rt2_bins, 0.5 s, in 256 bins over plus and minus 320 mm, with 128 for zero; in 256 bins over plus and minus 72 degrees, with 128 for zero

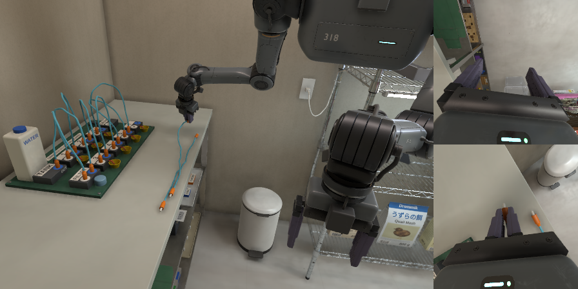R -197 -603 71, -44 -8 -89, 17 97 -18, 12. L 534 -30 225, 0 0 -100, 0 100 0, 94. Base. Camera 905 -124 590, -84 -25 -48, -32 95 6

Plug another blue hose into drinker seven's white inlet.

0 153 94 139 101 72 96 254 128 128 128 128 128 128 0 128 128 128
